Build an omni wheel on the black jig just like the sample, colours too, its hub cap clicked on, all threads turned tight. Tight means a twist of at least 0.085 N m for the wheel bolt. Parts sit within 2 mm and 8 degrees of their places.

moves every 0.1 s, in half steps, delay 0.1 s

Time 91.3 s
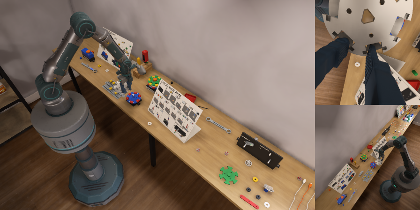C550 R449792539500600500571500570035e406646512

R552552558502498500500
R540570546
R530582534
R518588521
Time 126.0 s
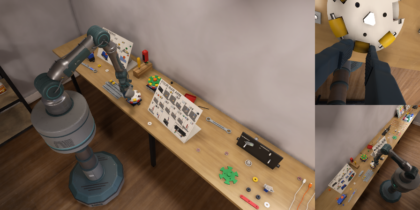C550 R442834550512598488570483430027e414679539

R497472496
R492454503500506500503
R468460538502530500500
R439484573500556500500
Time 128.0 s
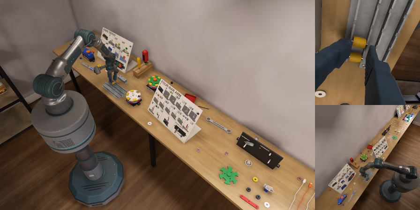C550 R396841610488598487430482431030e382699567

hold
hold
R500510498502500502500
R502520498
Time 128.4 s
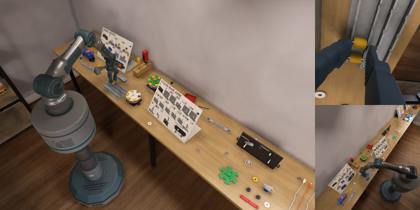C550 R396842610488598487430483430030e383700567

R501524496
R500516498
hold
hold
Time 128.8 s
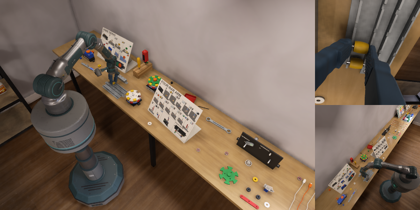C550 R396846610487598488431482430030e384704567

hold
R497498496500500500490
R497498496500500500490
R497498496500500500490
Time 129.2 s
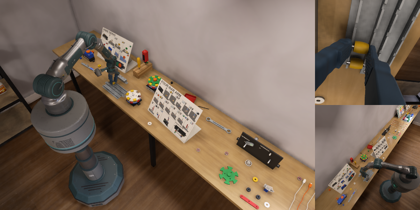C550 R396846610487598488430483430031e383704567

hold
hold
hold
hold
R500500498500500500490
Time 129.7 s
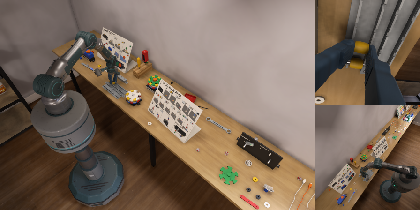C550 R396846610488599488430483430025e383704567

R500500498500500500490
R498498498500500500490
hold
hold
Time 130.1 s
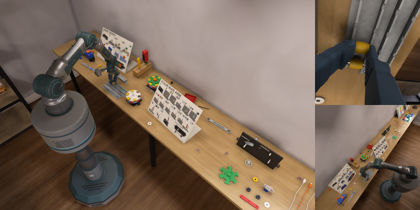C550 R396846610487598488430483430023e383704567

R500472498
R505448493502504500500
R535436476502528500500
R568446455500554500500
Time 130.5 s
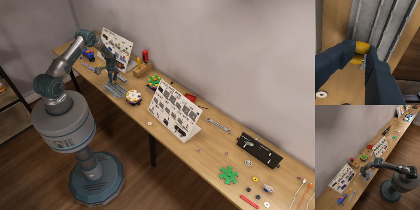C550 R397840609488599489429484432023e383700567

R592456445500568502500
R596462442500570502500
R592464443500570500500
R590464441498570500500
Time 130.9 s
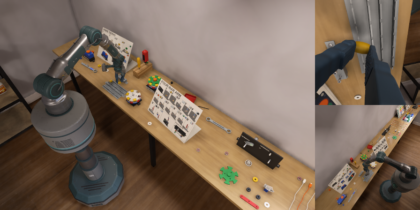C550 R415832599483598496406482472023e396690558

R592462443498570500500
R594462442500570498500
R594464442500570498500
R592466441500568498500
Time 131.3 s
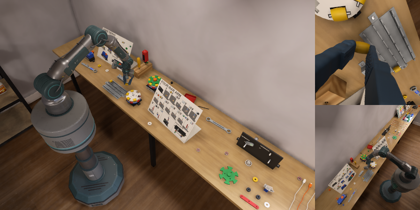C550 R434825588483598504404483521023e408683546

R594470442500570500500
R590480445500566500500
R568510457500550498500
R540540473500530498500
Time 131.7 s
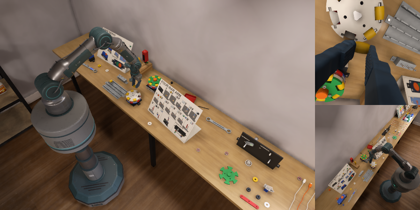C550 R453820577486598512424482563023e417679535

R516550489500514498500
R503538495
R499518496
hold
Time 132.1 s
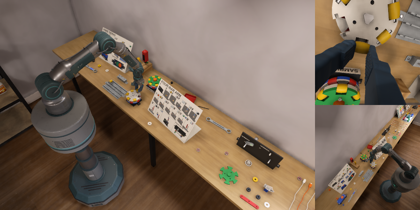C550 R457830575488599512431483570023e422687533

hold
hold
R496500501
R496504503500498500500
R496510501
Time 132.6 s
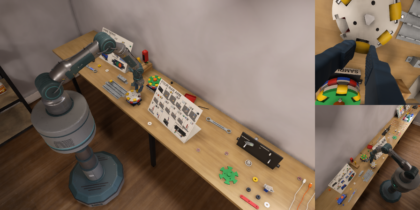C550 R457830575488599513431483570023e422687533

R498514498
R498514498
R498512498
hold
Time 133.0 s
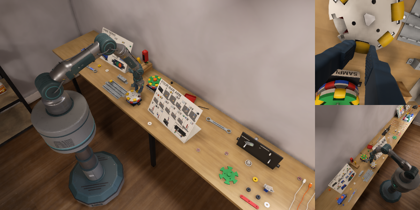C550 R457833575488599512430483569023e422690534

hold
hold
R500498498500500500510
R500498498500500502504
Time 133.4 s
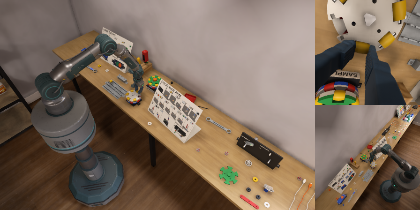C550 R457834575488599512430483569023e423691534

hold
R497496496500500500500
hold
hold
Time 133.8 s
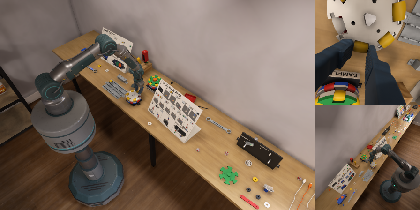C550 R457834575488598512430483569028e423691534

R498494498
R498474498
R492456501500504500503
R465456524500526500500
R433474549500550500500
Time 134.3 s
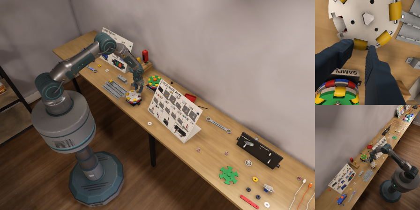C550 R456830575488598512431483570028e422687534

R413492565500562500500
R412498567500562500500
R415500562502562500500
R417500562502562500500
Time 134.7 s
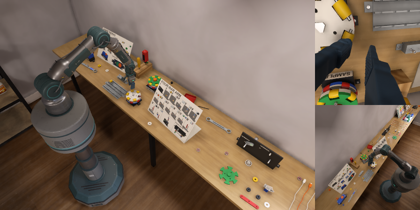C550 R441827587493599515462483591031e412681542

R417500560502562500500
R415500562502562500500
R417500560502560500500
R420500557500558502500
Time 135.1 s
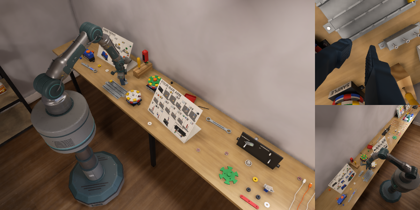C550 R425828600501599517505483598031e399680552

R424500555500556502500
R425500553502556500500
R423506553502556500500
R424518555500556500500
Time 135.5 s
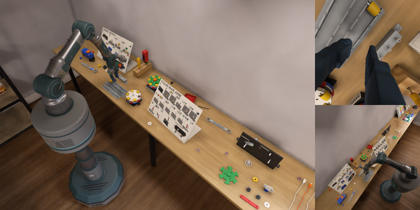C550 R409829611508599515543483589031e385681560

R438534542500546500500
R461550524500530500500
R483552507
R496540501502504502500
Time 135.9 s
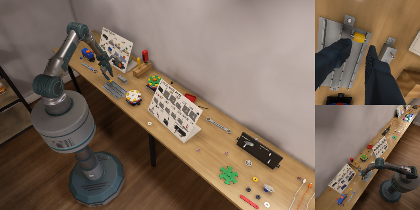C550 R397836620512599512568483571031e374689567

R498522498
hold
R497500496
hold
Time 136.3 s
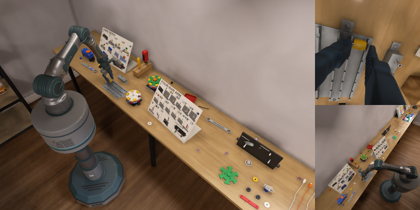C550 R396842621512599512569483570031e375694569

hold
R499508496
R499520496500502498500
R499524496
R500516498
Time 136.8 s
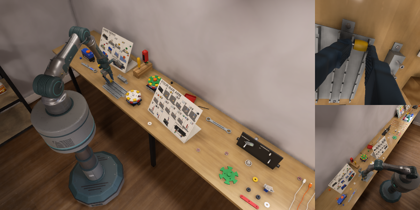C550 R396844620512599512570483570031e375696569

R499508496
hold
hold
hold
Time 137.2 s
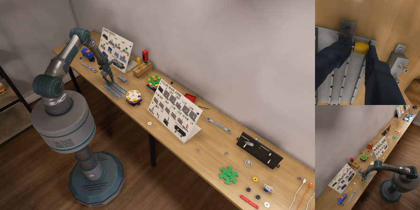C550 R396846620513598512570483570030e375699570

R500498498500500500490
R500498498500500500490
R500498498502500500490
hold
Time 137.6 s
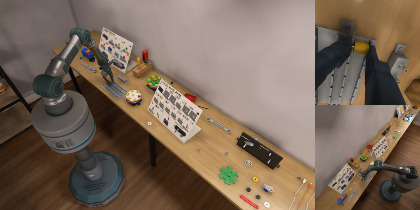C550 R397847620512599512570483570031e375699570

R500502500502500498490
R498500500500500498490
R500500500500500500490
hold
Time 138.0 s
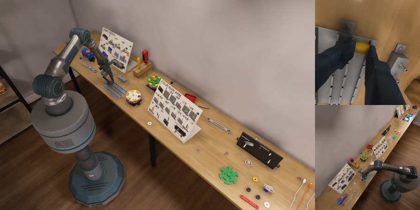C550 R396846620513598512570483570024e375699570

hold
R498498498
hold
hold
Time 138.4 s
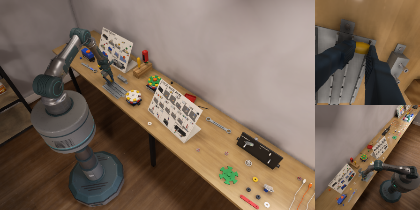C550 R397847620512599512570483570023e375699570

R498468498
R501436496
R519412481500496500500
R542414459500490500500
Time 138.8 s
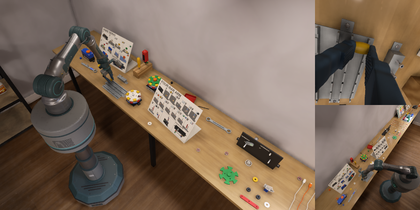C550 R397841621512598512570482570023e375693568

R563432441500486500500
R576454431500484500500
R581472426498482500500
R583478426498480498500
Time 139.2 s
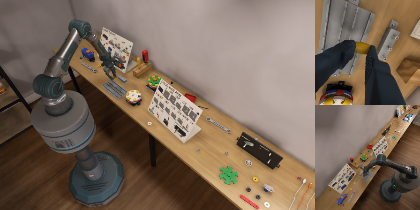C550 R408828610511598514563482575023e383679560

R581482424500480498500
R581482424500482498500
R583482424500482500500
R585482423498480500500
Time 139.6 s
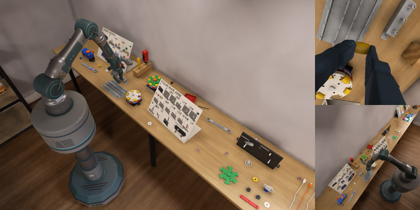C550 R425824596510598515553482583023e396675551

R585482423500480498500
R583482424500480498500
R581482424500480498500
R581484424500482500500
